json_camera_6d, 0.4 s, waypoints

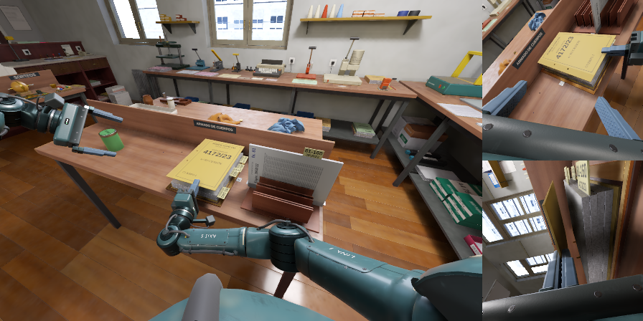R -162 85 603, 10 -62 78, 1 78 62, 2. L -402 -77 524, 69 19 70, 5 95 -31, 110. Base. Head -10 38. Camera 506, 0 -79 -62
{"right": {"position": [-0.162, 0.085, 0.603], "rotation": [0.995, 0.057, -0.085, 0.008, 0.784, 0.620], "gripper": 0.002}, "left": {"position": [-0.402, -0.077, 0.524], "rotation": [0.721, -0.249, -0.646, 0.054, 0.950, -0.306], "gripper": 0.110}, "base": [0.000, 0.000, 0.000], "head": [-0.172, 0.665]}

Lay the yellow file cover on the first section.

{"right": {"position": [-0.162, 0.090, 0.607], "rotation": [0.995, 0.055, -0.084, 0.009, 0.784, 0.621], "gripper": 0.000}, "left": {"position": [-0.402, -0.077, 0.524], "rotation": [0.721, -0.249, -0.647, 0.054, 0.950, -0.306], "gripper": 0.110}, "base": [0.000, 0.000, 0.000], "head": [-0.172, 0.665]}
